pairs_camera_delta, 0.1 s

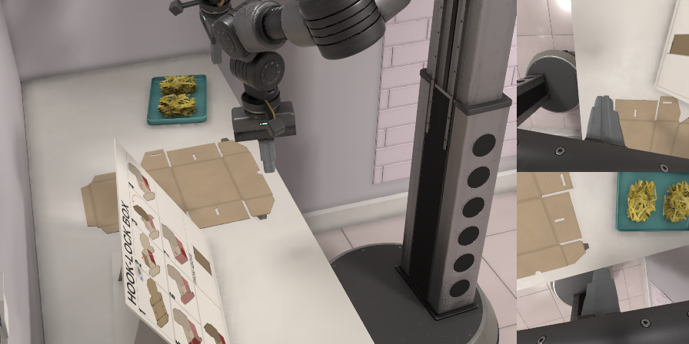R -95 -261 1727, -1 73 68, -29 -65 70, 0. L 20 -13 1424, 11 81 58, -99 12 2, 0. Base. Camera 991, -3 -82 -58

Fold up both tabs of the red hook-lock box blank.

R: position x=+0 y=+0 z=+0 rotation rx=-0.1 ry=+0.0 rz=+0.0 grip=+1 | L: position x=-4 y=-23 z=+14 rotation rx=+0.5 ry=+22.3 rz=+14.3 | base forward=+0 left=+0 turn_left=+0.0
